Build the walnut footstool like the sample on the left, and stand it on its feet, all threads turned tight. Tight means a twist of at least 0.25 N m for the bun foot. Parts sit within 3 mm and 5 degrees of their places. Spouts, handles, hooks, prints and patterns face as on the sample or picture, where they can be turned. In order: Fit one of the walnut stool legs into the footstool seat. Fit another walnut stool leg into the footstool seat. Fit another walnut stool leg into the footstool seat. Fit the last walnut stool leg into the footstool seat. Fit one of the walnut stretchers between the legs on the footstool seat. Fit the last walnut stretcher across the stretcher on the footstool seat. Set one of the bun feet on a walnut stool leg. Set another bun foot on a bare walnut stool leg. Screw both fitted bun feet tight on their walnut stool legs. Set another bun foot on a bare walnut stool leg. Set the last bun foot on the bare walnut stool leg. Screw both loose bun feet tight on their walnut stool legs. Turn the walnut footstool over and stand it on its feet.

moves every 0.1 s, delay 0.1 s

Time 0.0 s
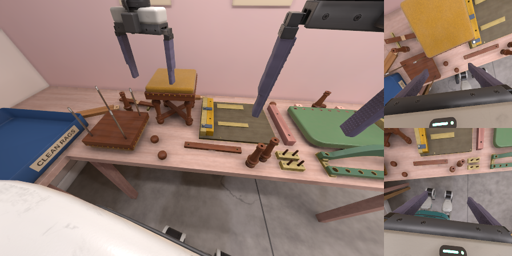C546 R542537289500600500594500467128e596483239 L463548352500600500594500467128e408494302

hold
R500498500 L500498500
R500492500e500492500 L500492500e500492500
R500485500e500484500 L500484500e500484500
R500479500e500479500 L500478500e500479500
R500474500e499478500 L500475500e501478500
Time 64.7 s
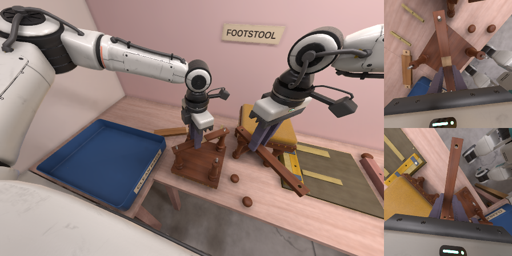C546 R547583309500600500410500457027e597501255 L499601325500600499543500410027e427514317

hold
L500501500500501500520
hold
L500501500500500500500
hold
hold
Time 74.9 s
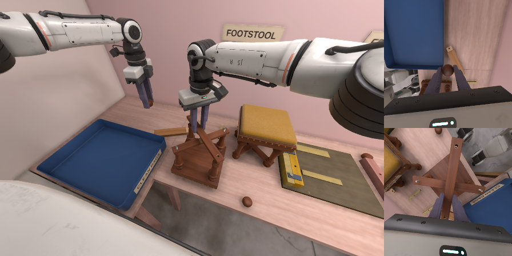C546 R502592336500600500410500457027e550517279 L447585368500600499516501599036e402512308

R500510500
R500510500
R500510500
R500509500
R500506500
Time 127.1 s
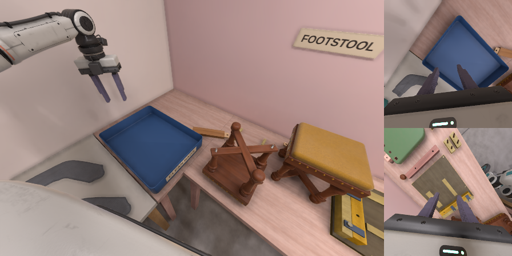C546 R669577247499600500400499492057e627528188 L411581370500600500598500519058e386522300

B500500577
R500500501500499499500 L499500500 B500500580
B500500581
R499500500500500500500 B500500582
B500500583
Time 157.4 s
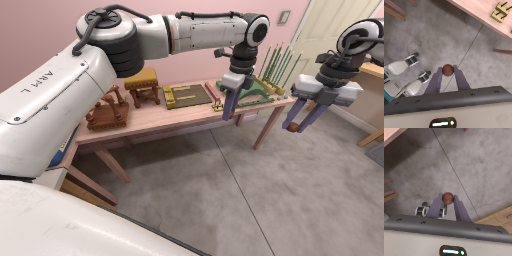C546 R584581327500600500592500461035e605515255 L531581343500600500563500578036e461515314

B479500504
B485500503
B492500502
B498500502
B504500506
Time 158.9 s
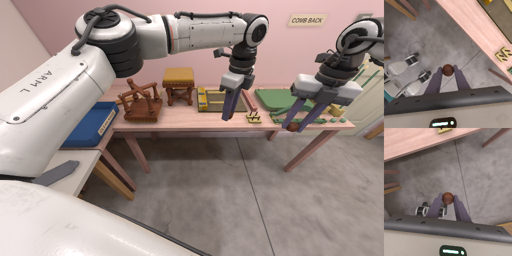C546 R583581328500600500592500461035e605515256 L530581343500600500563500578036e461515314

B549503576
L499500500 B550504579
B552504581
R499500501 L499500501 B553504581
B552504580
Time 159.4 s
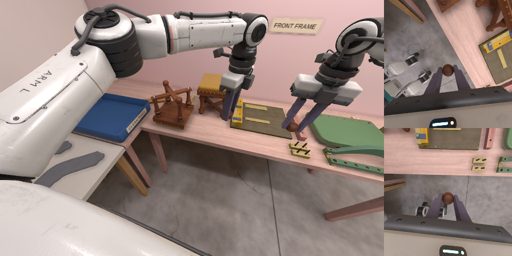C546 R583581328500600500592500461035e605515256 L530581343500600500563500578036e461515314

B551504579
B550504578
B549503575
B546503571
B543503567
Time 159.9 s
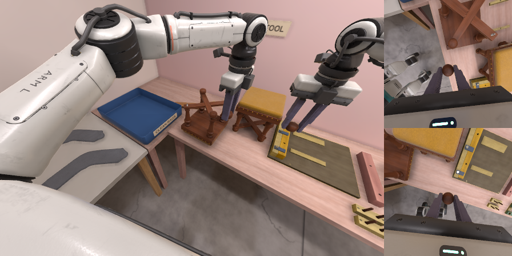C546 R583581328500600500592500461035e604515261 L530581344501600500563500578036e459515315

B540502562
B536502556
L501500499 B532501549
R500499499 B527501542
B522501534
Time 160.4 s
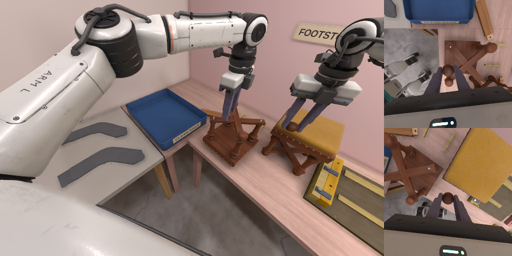C546 R583581328500600500592500461035e605515255 L530581343500600499563500578036e461515314

B517501527
R500499499 B512500519
R501500498 L501499499 B506500510
L502499499
hold
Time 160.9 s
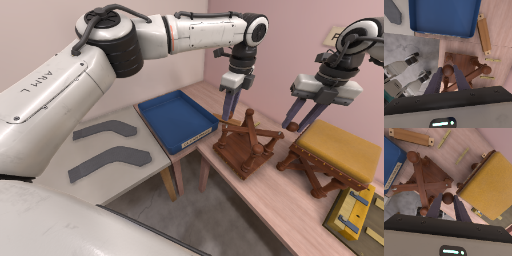C546 R583581327500600500592500461035e605515255 L530581343500600499563500578036e461515314

hold
hold
hold
hold
R502504512 L499505503
R504508524 L498509507
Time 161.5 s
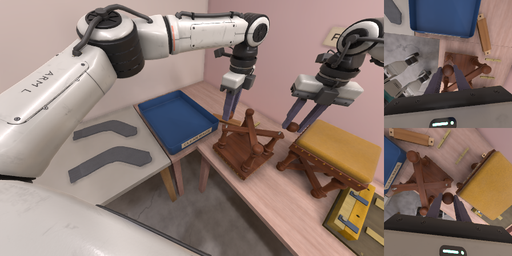C546 R584581327500600500592500461035e605515255 L531581343500600500563500578036e461515314

R504510526 L498510508
R503507520 L498508505
R502503511 L499504502
hold
hold
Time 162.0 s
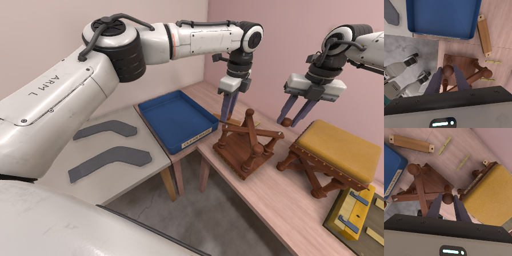C546 R585585338500600500592500461035e597519264 L530585346500600500563500578036e461517315

hold
hold
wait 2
R498507495 L505507497
R496514491 L508514494
R498514492 L507515495
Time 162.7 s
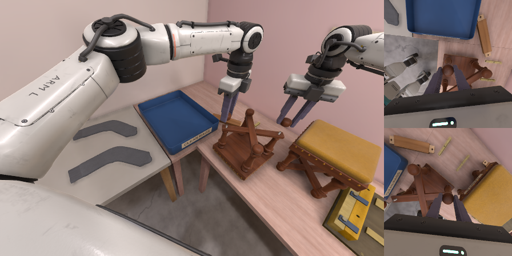C546 R585586337500600500592500461035e598519263 L531586346500600500563500578036e462518314

R499511497 L503511498
R499510499 L500509499
R499510500 L500509500
R500509500 L500509500
R500508500 L500509500
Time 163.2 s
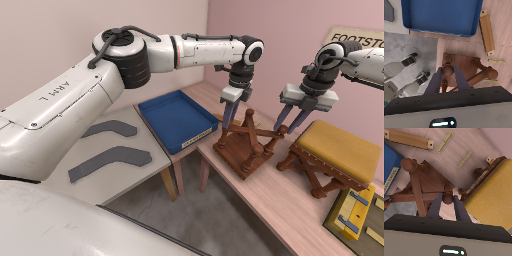C546 R584593335500600500592500461035e600522262 L532593344500600500563500578036e463521315

R501505500
L500502500
R500501500
hold
R500501500500504500500 L500501500500504500500
R500501500500523500500 L500501500500521500500
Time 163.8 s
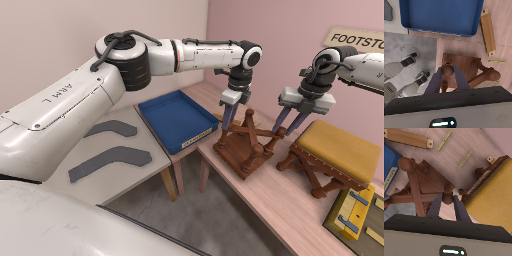C546 R584595335500600500592500461035e601523262 L532595344500600500563500578036e463522315

R500501500500543500500 L501501500500540500500e501501500
R500501500500552500500 L501501500500550500500
R500501500500554500500 L501501500500552500500
R500501500500554500500e498494500 L501501500500551500500e500503500
R500501500500554500500 L501501500500551500500
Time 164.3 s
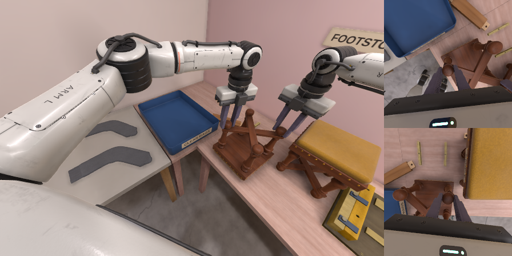C546 R584595335500600500531500405035e600521262 L532595344500600500600500509036e463524315

R500501500500555501500 L502501500500551500500
R500501500500555501500 L502501500500551500500e501503500
R500501500500554500500 L502501500500551500500
R500502500500554500500 L502501500500551500500
R500502500500554501500 L502501499500551499500e500502501
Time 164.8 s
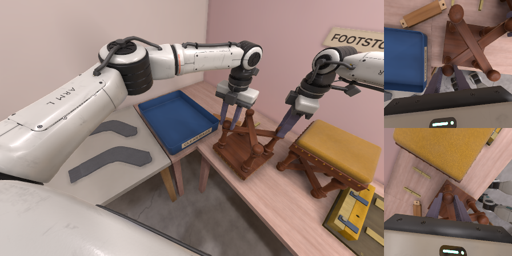C546 R584595335500600500443500418035e600519262 L532595344500600500571500430036e463526316

R500502500500554501500e497492500 L502501499500551499500
R500502500500554500500 L503501499500551500500
R500502500500554500500 L503501499500551500500
R500502500500555501500 L503501498500551499500e499502501
R500502500500555501500 L502501498500551499500
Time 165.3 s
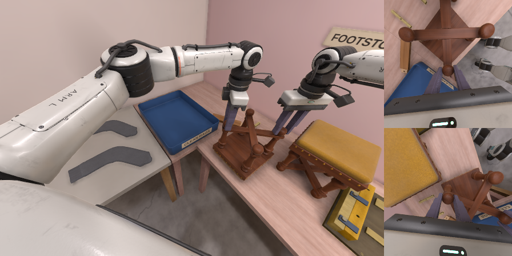C546 R584595335500600500400500506035e598516262 L532595345500600500483500401036e463527316

R500502500500554500500 L502501498500551499500
R500502500500554500500 L502501498500551499500e500501501
R500502500501554501500 L502501498500552500500
R500502500501554501500 L502501498500552500500
R500502500500554500500 L502501498499551499500e500502501
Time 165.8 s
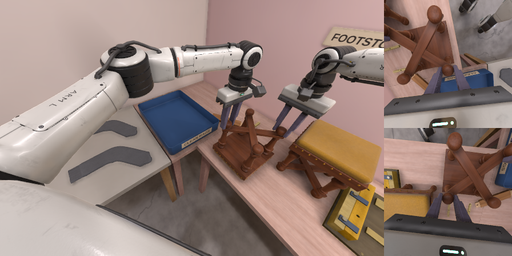C546 R584595335500600500454500589035e597513262 L532595344500600500409500458036e463527316

R500502500500554500500e500500500 L501501497499551500500
R500502500501555501500 L501501498500551500500
R500502500501555500500 L501501498499551500500
R500502500500554500500 L501501498499551500500e501502500
R500502500500550500500 L500501498500548500500
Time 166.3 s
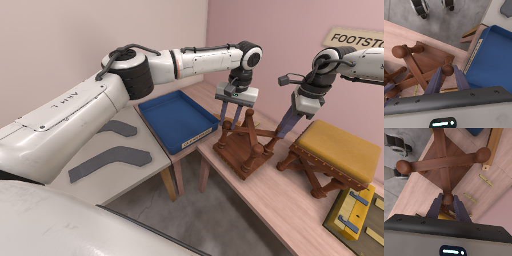C546 R584595335500600500553500585035e596512262 L532595344500600500414500550036e463529316

R500502500500531500500 L500501498500530500500
R500502500500511500500
hold
L500501499499500500500
hold
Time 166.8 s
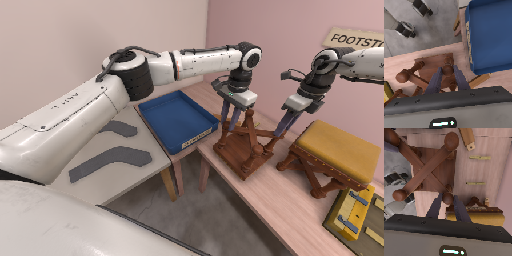C546 R584595335500600500587500550035e595511263 L532595344501600500445500583036e462530316

hold
R500500500500500500500
hold
hold
hold
R500500500500500500511 L500501499500500500511
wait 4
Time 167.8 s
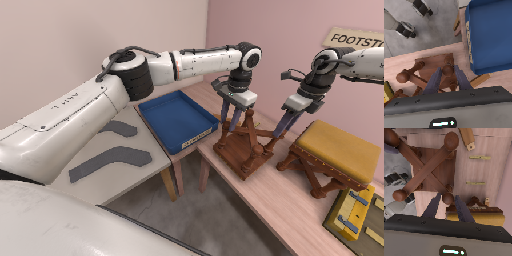C546 R584595335500600500587500550046e595511263 L532596344501600500445500584047e462530316

hold
R500500500500498500500 L500500500500498500500
R500501500500481500500 L500500500500481500500
R500501500500460500500 L500500500500460500500
R501501500500449500500 L500500500500449500500
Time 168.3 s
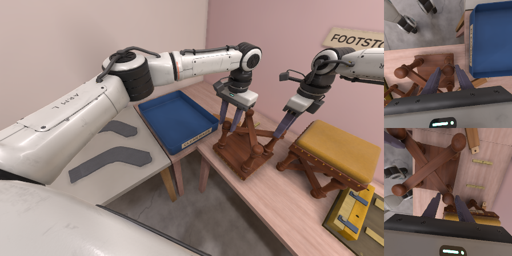C546 R584595335500600500575500566046e595511262 L532596344500600500429500571047e462530316

R500500500500447500500 L500500500499446500500e501496499
R500500500500446500500 L500500500499446500500
R500500500500446500500 L500499500500446500500
R500500500501447500500e504502499 L501500500500445500500
R500501500501447500500 L500500500500445500500
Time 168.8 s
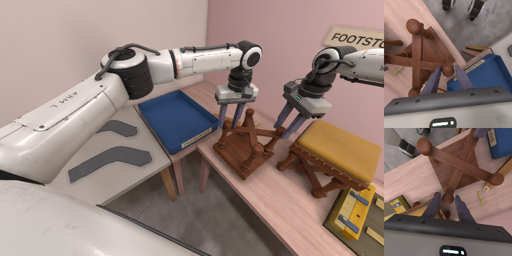C546 R584595335500600500483500599046e597515262 L532595344501600500403501477047e462529316

R500500500500446500500 L500500500500446500500
R501500500500446499500 L500500500500446500500e501498500
R500500500501446499500 L500500500500446500500
R500500500500446500500 L500500500500446500500
R500500500500447500500 L500500500499446500500e501496499
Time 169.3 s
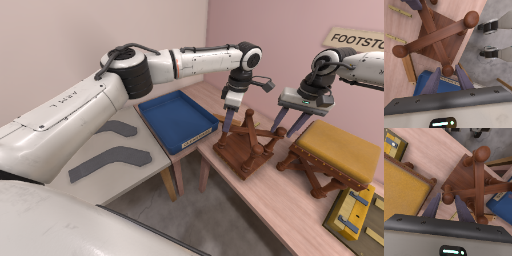C546 R584595335500600500407500537046e599517262 L533595344501600500470500405047e462528316

R499500500500447500500 L500500501499445500500
R500500500500446500500e501502500 L500499500500445500500
R500500500500446500500 L500500500500446501500
R500500500500446499500 L500500500500446500500
R500500500500446499500 L500501499500446500500
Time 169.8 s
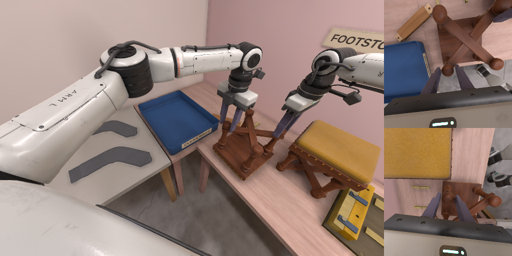C546 R584596335500600500420500440046e600520262 L533596344500600500567500425047e463527316

R500500500500447500500 L500500500499446500500e500497499
R500500500500447500500 L500500500499446500500
R501500500500446500500 L501499500500446500500
R500500500500446500500 L500500500500446500500e499495499
R500500500500446500500 L500500500500446500500
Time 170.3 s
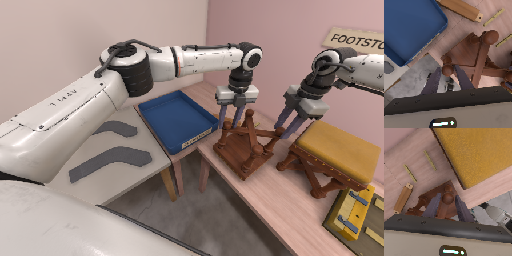C546 R584595335500600501509501400046e601523261 L533596344500600499598500518047e463527316

R500500500500446499500e499500502 L500500500500445500500
R500500500500447499500 L500500500500445500500
R499500500500447500500 L500500500500446500500
R500501500500446500500 L500500500500446500500
R501500500500447499460 L500500500500447500460e500495499
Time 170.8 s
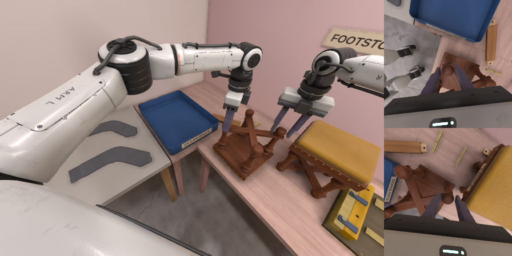C546 R584596335500600500589500455046e601524261 L533596344500600500534500594047e463525316

R500500500500465499460 L500500500500464500460
R499500500500486500460 L500500500500486500460
R500500500500497500490 L500500500500498500461
R500500500500502500490 L500500500500502500500
R500500500500519500490 L500500500500519500500
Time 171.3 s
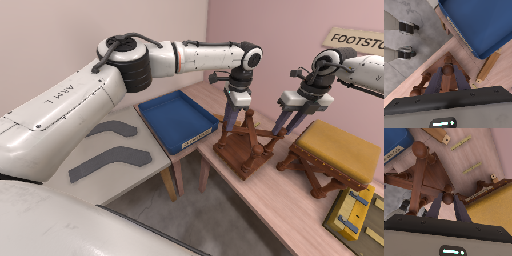C546 R584595335500600500600500496035e601525261 L533595344500600500493500600036e463523315

R500500500500541500500 L500500500500540500500
R500500500500552501500e498495501 L500500500500552500500e499502501
R500500500500554501500 L500500500500554500500
R500500500500554501500 L500500500500555500500
R500500500500555501500 L500500500500555500500e500503501
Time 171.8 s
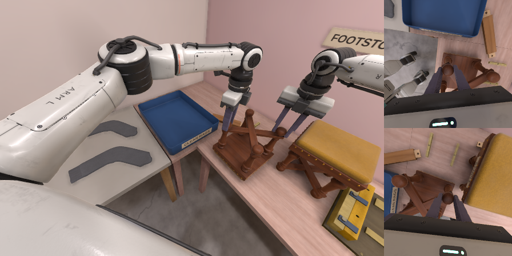C546 R584595335501600500566500425035e601523262 L533595344500600500567500574036e463525316

R500500500500555501500 L500500501500554500500
R500500500500555501500 L501500501500554500500e500500499
R500500500500555500500 L501500500500555500500
R500500500500554500500 L501500500500555500500
R500500500501554500500e500493499 L501500500500555500500
